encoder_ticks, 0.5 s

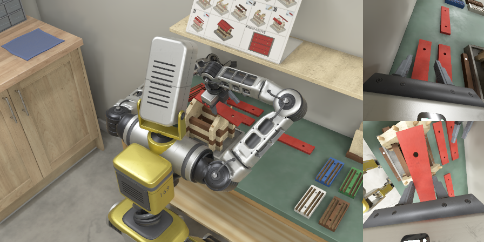R joints 132 23 -93 116 -68 83 9, 339 -17 219, 32 7 -95, 94 -13 31, 45. L joints 83 15 -84 32 -44 75 -83, 621 52 49, 0 -80 -60, -100 0 0, 57. Torso joints 329. Base. Camera -650 -665 1198, 57 48 -66, 62 -79 -4
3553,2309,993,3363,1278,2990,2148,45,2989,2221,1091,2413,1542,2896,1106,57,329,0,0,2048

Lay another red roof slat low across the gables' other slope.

3631,2093,997,3425,1212,2947,2337,35,2988,2219,1091,2409,1542,2896,1105,57,330,0,0,2048
